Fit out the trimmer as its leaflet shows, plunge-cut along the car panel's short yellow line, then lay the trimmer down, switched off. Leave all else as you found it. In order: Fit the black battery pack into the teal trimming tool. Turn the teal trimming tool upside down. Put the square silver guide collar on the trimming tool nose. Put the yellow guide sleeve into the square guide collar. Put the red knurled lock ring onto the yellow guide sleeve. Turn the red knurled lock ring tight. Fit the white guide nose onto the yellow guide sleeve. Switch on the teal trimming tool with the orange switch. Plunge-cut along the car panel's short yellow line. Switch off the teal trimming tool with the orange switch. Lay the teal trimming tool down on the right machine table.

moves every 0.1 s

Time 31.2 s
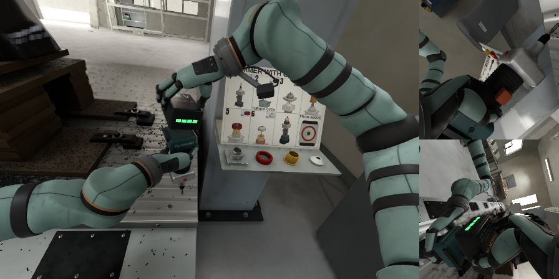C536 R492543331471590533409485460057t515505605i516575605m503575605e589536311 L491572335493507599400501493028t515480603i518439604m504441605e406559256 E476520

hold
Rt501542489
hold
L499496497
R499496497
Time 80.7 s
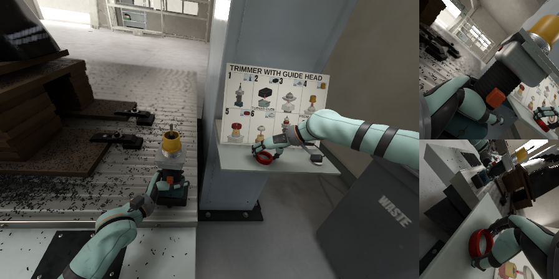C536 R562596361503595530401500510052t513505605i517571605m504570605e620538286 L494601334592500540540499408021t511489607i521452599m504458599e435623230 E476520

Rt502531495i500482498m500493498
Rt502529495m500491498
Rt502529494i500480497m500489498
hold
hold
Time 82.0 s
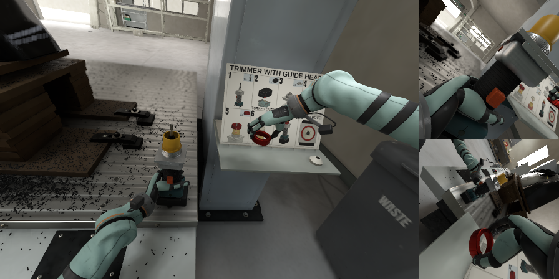C536 R551572357500595531400500499050t513508604i518571605m504570605e618536287 L494601334592500540540499408021t511489607i521452599m504458599e435623230 E476520

R459453483500488500500
R456457482500487500500
R452463480500486500500e472496527
R449469479500485500500e467495528
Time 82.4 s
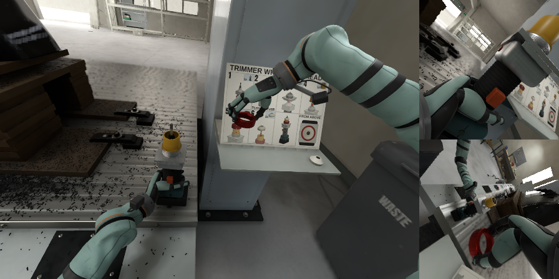C536 R529552348494595530403501477050t513508604i518571605m504570605e608535298 L494601334592500540540499408021t511489607i521452599m504458599e435623230 E476520

R446475478500484501500
R444481477500483501500
R443487476500483500500
R444493476500483500500
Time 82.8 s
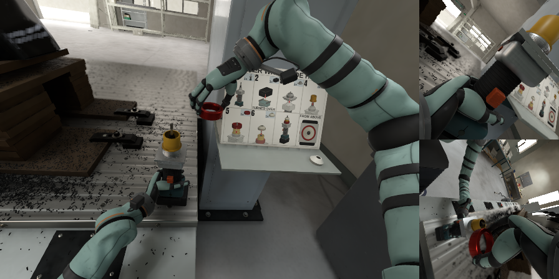C536 R505546338487595528412501453050t513508604i518571605m504570605e591533309 L494601334592500540540499408021t511489607i521452599m504458599e436623230 E476520

R449497478500485500500
R456500481500487501500e464500512
R469502486500491501500
R481501491500494501500
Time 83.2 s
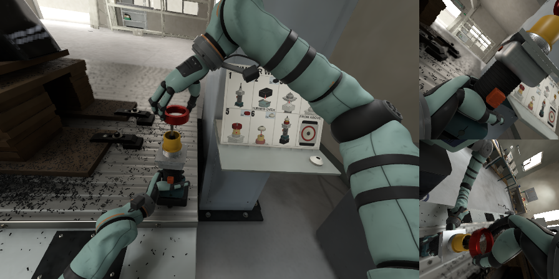C536 R488547331482595524422501438050t513508604i518571605m504570605e576533314 L494601334592500540540499408021t511489607i521452599m504458599e436624230 E476520

R491500495
R497499497
hold
hold
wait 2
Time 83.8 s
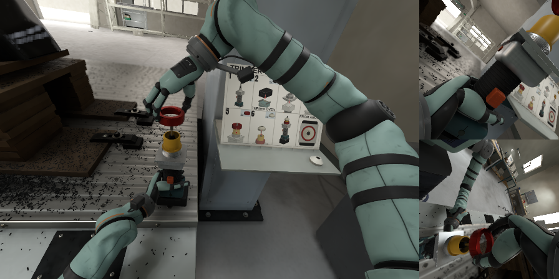C536 R486547330481595524422500437050t513508604i518571605m504570605e574534315 L494601334592500540540499408021t511489607i521452599m504458599e436624230 E476520

R500501499
R500505499500498499500
R500511499499494499500
R500516499499490500500
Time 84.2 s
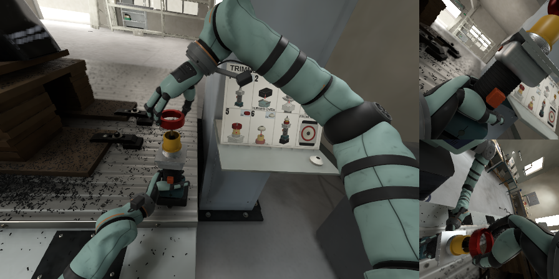C536 R487550331481596522425501434050t513508604i518571605m504570605e573536316 L494601334592500540540499408021t511489607i521452599m504458599e436624230 E476520

R501519499500487500500
R501520499500484500500
R500520499500484500500
R499519499500485499500
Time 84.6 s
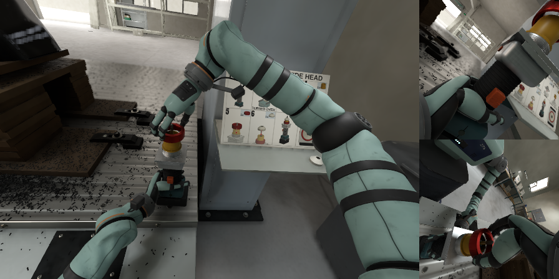C536 R487560331476595517442500419050t513508604i518571605m504570605e571542317 L494601334592500540540499408021t511489607i521452599m504458599e436624230 E476520

R499517498500488499500
R500513498500492500500
R500510498501496500500t501528494
R500507498
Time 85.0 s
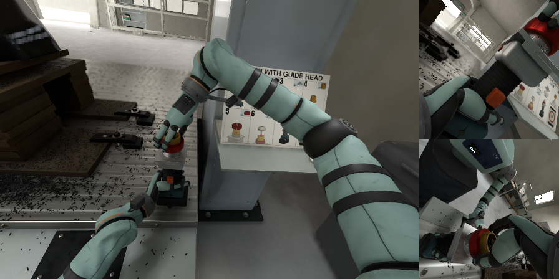C536 R487567331474596514453500412050t513508604i518571605m504570605e569546318 L494601334592500540540499408021t511489607i521452599m504458599e436624230 E476520

R500504498
R500501499
R500500499
hold
hold
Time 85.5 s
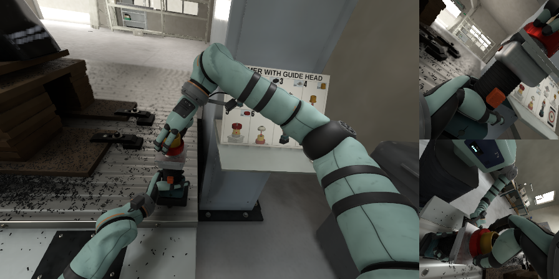C536 R487568331474596514453500412050t512508604i518571605m504570605e569547318 L494601334592500539539499408021t511489607i521452599m504458599e436623230 E476520

R499500499500507500500
R499500498500515500500
R499500497500526499500
R499500498500537499500e522490494
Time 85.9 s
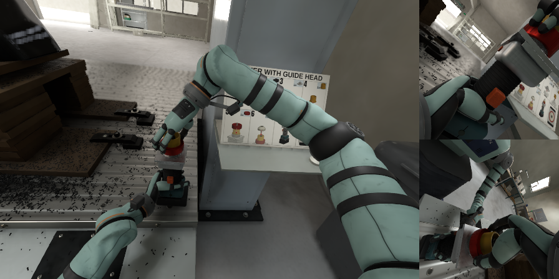C536 R487568331478596519434500424050t511508604i518570605m504570605e574547318 L494601334592500539539499408021t511489607i521452599m504458599e435623230 E476520

R498500498501547500500
R498500498501554500500
R498500497500556500500
R498500498500556500500
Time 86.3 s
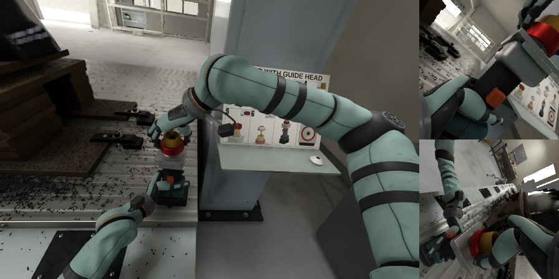C536 R487568331499596529400501492050t511508604i518570605m503570605e581537314 L494601334592500539539499408021t511489607i521452599m504458599e435623231 E476520

R498500498501556500500t504528495i499481497
R497500499501557500500
R497500500501557500500
R498500500501557499500
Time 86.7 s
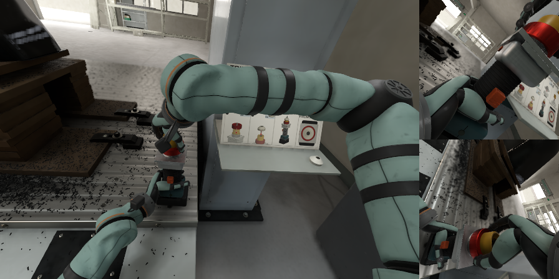C536 R486568331518596522422501562050t511508604i518570605m503570605e569524312 L494601334592500539539499408021t511489607i521452599m504458599e435623231 E476520

R498500500501557499500
R499500500501556499500
R500499500501550499500
R500499500501543499500
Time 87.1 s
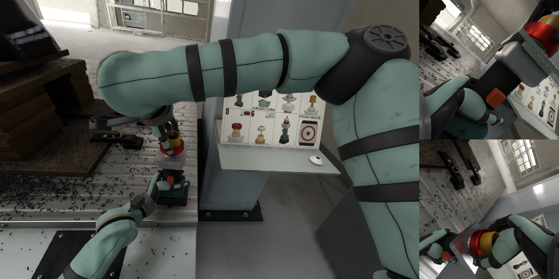C536 R487568331529596499502501600050t511507604i518570605m503570605e547510304 L494601334592500539539499408021t511489607i521452599m504458599e436623231 E476520

R500499500501532500500
R499499499501520500500t505529495
R500499498500510500500
hold
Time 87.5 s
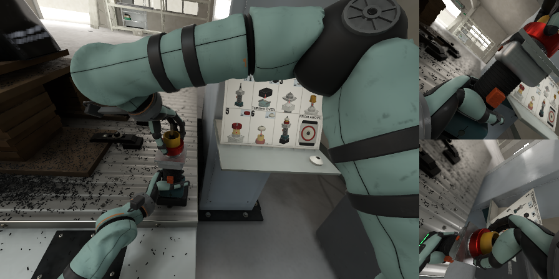C536 R486568331527596490534500594050t511508604i518570605m503570605e538506299 L494601334592500539539499408021t511489607i521452599m504459599e436623230 E476520

hold
hold
R499499498500503500500t502515499i499490499m500495499
R499499499500505500500t499500500i500499500m500499500
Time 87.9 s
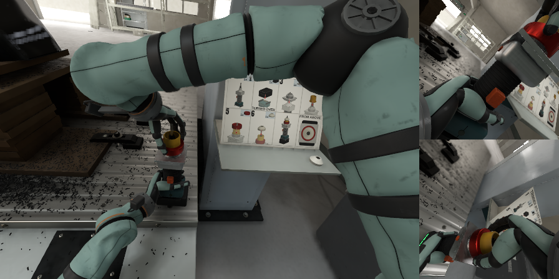C536 R487568331527596489537500593050t512507604i518570605m503570605e537506299 L494601334592500539539499408021t511489607i521452599m504459599e435623230 E476520

R499500499500502500500t500499500i500501500m500501500
R499499498500497500500t501499500i500502500m500502500
R500498497500487499500t501499500i500502500m500502500
R500498497500476499500t501498500i500502500m500503500
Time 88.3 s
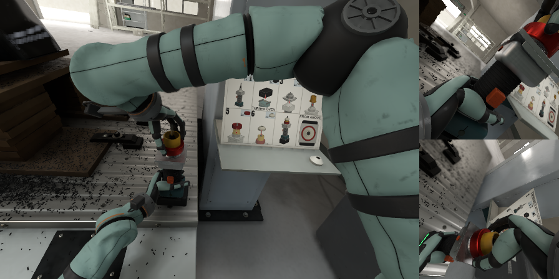C536 R486568331527596490535500594055t512505604i518573605m503572605e539507299 L494601334592500540540499408021t511489607i521452599m504459599e436624230 E476520

R500498497500465499500t501494500i500506500m500506500
R500498497500456499500t501496500i500505500m501504500
R501498497500450500500t501498500i500502500e548532526
R502499497500447500500t500501500
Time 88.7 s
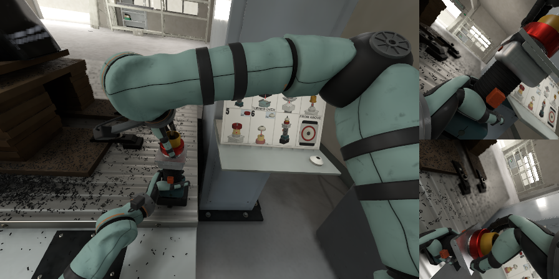C536 R486568331530595507478500597064t513501604i518578605m503577605e555514308 L494601334592500540540499408021t511489607i521452599m504458599e436624230 E476520

R502499497500446500500
R502498497500446500500
R502499498499446500500
R502499498499446500500
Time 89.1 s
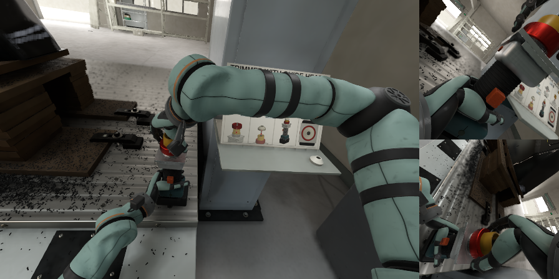C536 R487568330514595529409501540063t513502604i518577605m504577605e576530313 L494601334592500540540499408021t511489607i521452599m504459599e436624230 E476520

R502499499499446501500
R502499500499446501500
R501499500499446501500
R501499500499447500500
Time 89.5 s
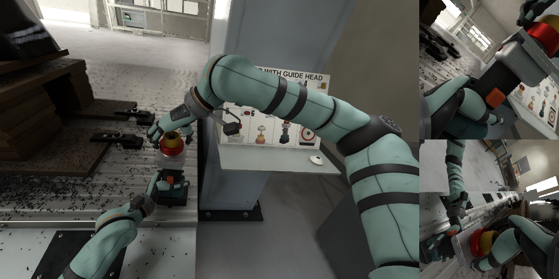C536 R487568331488595529408501460063t513502604i518577605m504577605e581542315 L494601334592500540540499408021t511489607i521452599m504459599e436624230 E476520

R500499500499452500500
R499498499499459500500
R499498498499470500500
R500499498499481500500
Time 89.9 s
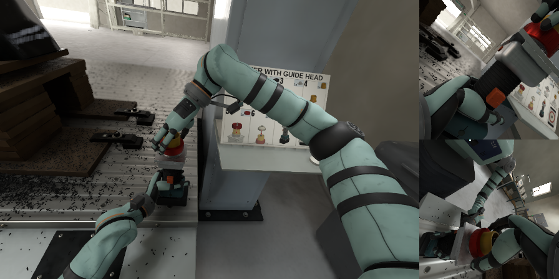C536 R487568331474595518444501417063t513502604i518577605m504577605e572547318 L494601334592500540540499408021t511489607i521452599m504459599e436624230 E476520

R500499498499491500500
hold
R499498498500500499500
hold
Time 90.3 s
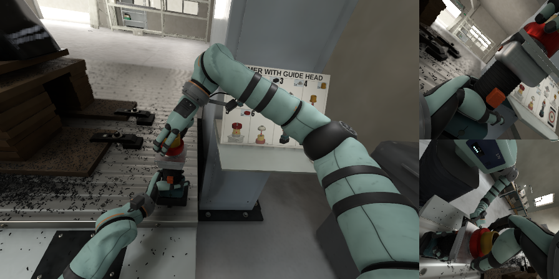C536 R487568331472595514455500411063t513502604i518577605m504577605e570547318 L494601334592500540540499408021t511489607i521452599m504459599e436624230 E476520

hold
R500499498500498500500t500503500i500496500m500497500
R500499498500497500500t500506500i500494500m500495500
R500498499500497500500i500494500
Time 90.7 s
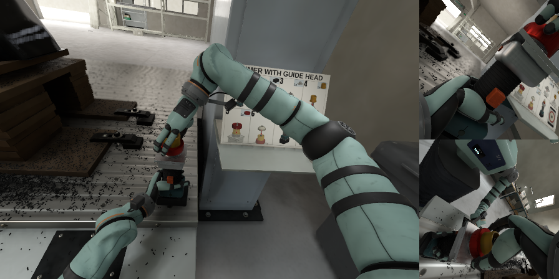C536 R487568331472595513457500410058t513504604i518574605m504574605e569547318 L494601334592500540540499408021t511489607i521452599m504459599e436624230 E476520

R500498499500497500500t500505500i500494500m500495500
Rt500501500i500499500m500495500
R500498498501502500500t500504500i500497500m500499500
R500498497501510500500t501515499i499490500m500496499
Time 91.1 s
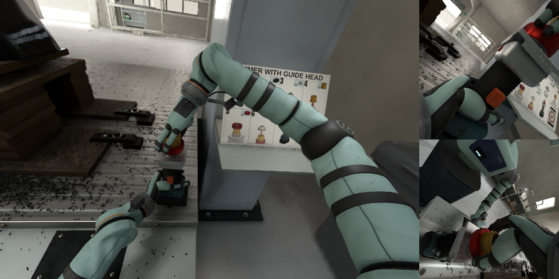C536 R487568331472595513458500409053t513506604i518572605m504571605e569547318 L494601334592500540540499408021t511489607i521452599m504459599e436623230 E476520

R500498497500519500500t501526496i499483498m500493498
R499498497500531500500t502529495i499481498m500491499e521494495
R499498497500542500500t503529494i499480497m500490498
R498498497500550500500
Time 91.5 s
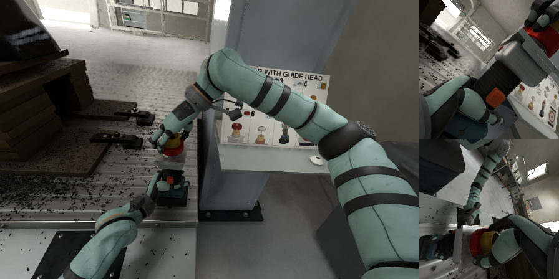C536 R487569331481595524422501437050t512508604i518571605m503570605e578545316 L494601334592500540540499408021t511489607i521452599m504459599e436624230 E476520

R498499497500554500500
R498499498500555501500
R497498498501555501500
R497499498501556500500
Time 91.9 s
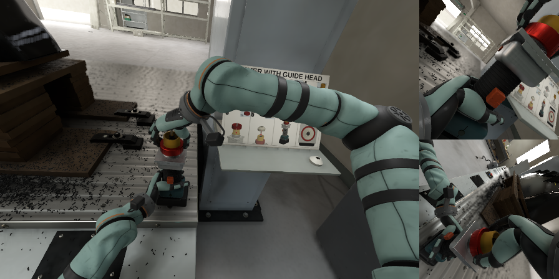C536 R487569331505595530401501515049t513509604i518571605m503570605e580534314 L494601334592500539539499408021t511489607i521452599m504459599e435623231 E476520

R497499499500556500500
R497498500501556500500
R497498500501557500500
R498498500501557499500
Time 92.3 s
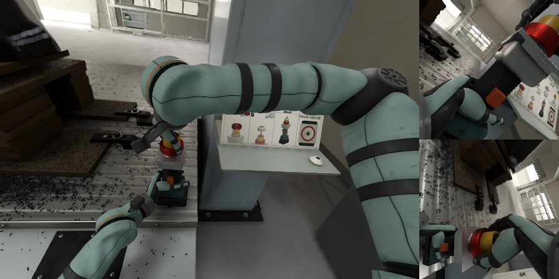C536 R486569331524595518437501578049t512509604i517571605m503570605e562520311 L494601334592500539539499408021t511489607i521452599m504459599e435623231 E476520

R499498500501555499500
R499498500501550499500
R500498500501543499500
R500498500501531499500
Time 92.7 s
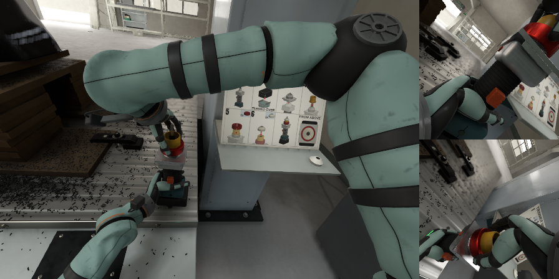C536 R487569331530595494518501598049t512509604i517571605m503570605e542508302 L494601334592500539539499408021t511489607i521452599m504459599e436623231 E476520

R500497500501519499500
R500497499501510500500
L500497498
hold
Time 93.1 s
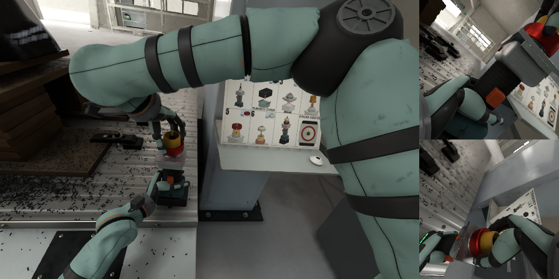C536 R487569331528595489536500593049t512508604i517571605m503570605e537507299 L494601334592500539539499408021t511489607i521452599m504459599e436623230 E476520

hold
R500498498500503499500t501515498i500490499m501495499
R500498499500505499500t499500500i500499500m500499500
R500498499500502500500t500499500i500501500m500501500
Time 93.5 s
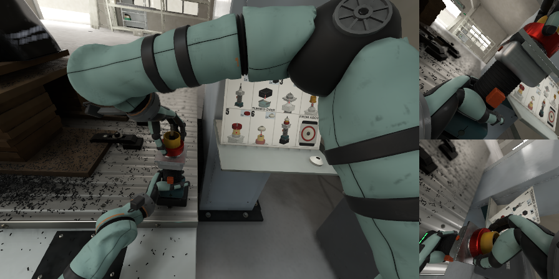C536 R487569331529595488539500592051t512507604i518571605m503570605e536507298 L494601334592500539539499408021t511489607i521452599m504459599e436623230 E476520

R500498498500496500500t501499500i500502500m500502500
R500498498500487500500t501499500i500503500m500503500
R500498498500477500500t501498500i500503500m500503500
R500498497500465500500t500494500i500506500m500506500
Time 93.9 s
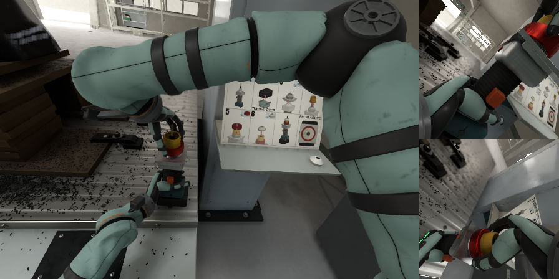C536 R486569331531595494521500598057t512505604i518574605m503573605e541507301 L494601334592500540540499408021t511489607i521452599m504459599e436624230 E476520

R501499497500455500500t500495500i500504500m500504500
R501499497500450500500t500498500i500501500m500502500
R502498496499447501500
R502498497499446501500t500502500
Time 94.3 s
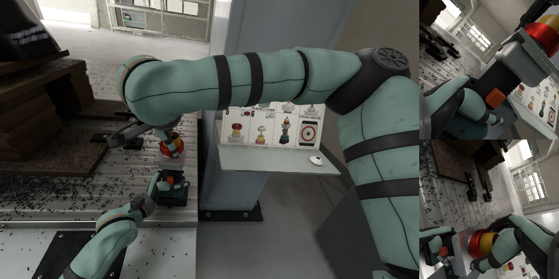C536 R486568331527595515449500586064t512501604i518577605m503577605e561518310 L494601334592500540540499408021t510489607i521452599m504459599e436624230 E476520

R502499498500446500500
R502499498500446500500
R503499498499446500500
R503499498499446501500
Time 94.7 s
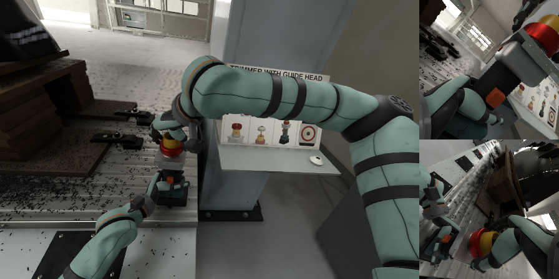C536 R487568331508595530402501521062t512502604i518577605m503577605e579533313 L494601334592500540540499408021t510489607i521452599m504459599e436624230 E476520

R502499499499446501500
R501499500499446501500
R500499500499447501500
R500499500499452500500
